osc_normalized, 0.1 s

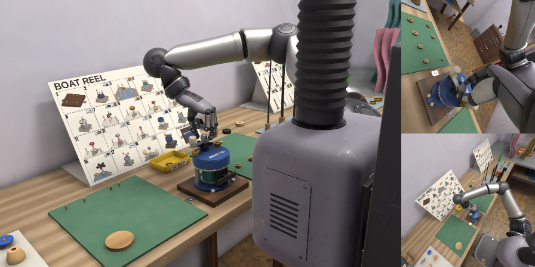R 408 -126 136, 0 0 -100, -90 -43 0, 11, tips 12 22 105, 13 57 106, 6 36 62, -8 34 55. Base. Camera -158 409 429, 69 -64 -35, -69 -72 -5

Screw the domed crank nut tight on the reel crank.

[0.000, 0.000, 0.000, 0.000, 0.000, 0.000, 0.83, 0.000, 0.031, 0.000, 0.000, -0.036, 0.000, 0.000, 0.000, 0.000, 0.000, 0.000, 0.000, 0.000, 0.000, 0.000]
